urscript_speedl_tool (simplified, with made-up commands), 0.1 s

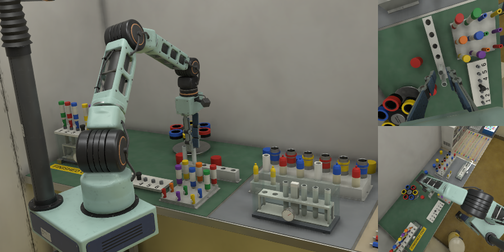R -36 660 1740, 0 100 -1, -52 -1 -85, 32. Base. Camera 1640, -2 32 95, 100 7 0

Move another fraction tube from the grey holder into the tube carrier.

speedl(in_tool([0.001, -0.002, 0.041, 0.00, 0.00, 0.00]), a=5)
rq_move(195)
set_base([0.000, 0.000, 0.00])
